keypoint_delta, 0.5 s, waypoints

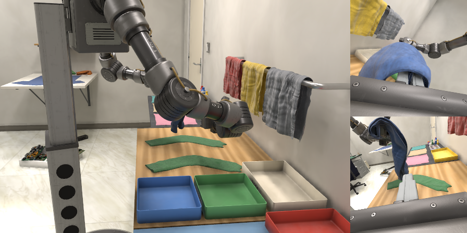R 131 329 1153, -28 9 96, 96 0 28, 0. L 15 227 1292, 49 -9 -87, -83 -34 -43, 4. Base. Camera 537, 0 28 96, 100 -1 0

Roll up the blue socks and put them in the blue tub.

R500500500 L502499505495507497490490494 B500500500
